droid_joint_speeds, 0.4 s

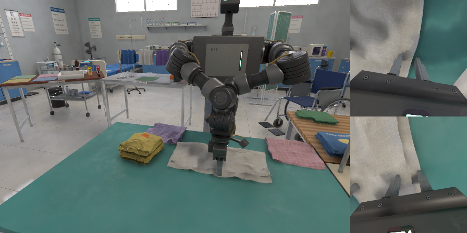R joints 89 -6 -121 61 -59 15 77, 578 -7 798, -1 5 -100, 100 -8 -1, 43. L joints 88 -1 -114 105 -66 -11 100, 405 8 799, 3 -4 -100, -100 7 -4, 32. Torso joints 718. Base. Camera 1242 -55 1277, -91 -18 -37, -19 98 0

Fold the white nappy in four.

[-0.02, -0.01, -0.01, -0.02, 0.01, 0.00, -0.01, 0.60, -0.02, 0.00, -0.01, -0.03, 0.01, -0.02, -0.02, 0.71, 0.000, 0.000, 0.000, 0.000]
